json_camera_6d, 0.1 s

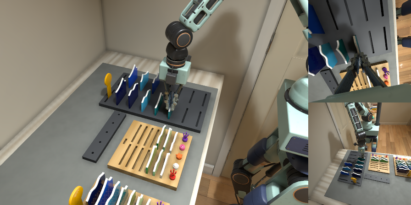R 63 8 924, -4 76 65, 94 24 -22, 5. Base. Camera 688, 4 -76 -65
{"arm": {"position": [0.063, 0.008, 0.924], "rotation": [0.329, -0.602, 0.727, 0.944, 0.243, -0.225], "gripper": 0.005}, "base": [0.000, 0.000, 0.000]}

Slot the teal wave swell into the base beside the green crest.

{"arm": {"position": [0.064, -0.004, 0.913], "rotation": [0.329, -0.602, 0.727, 0.943, 0.245, -0.224], "gripper": 0.000}, "base": [0.000, 0.000, 0.000]}
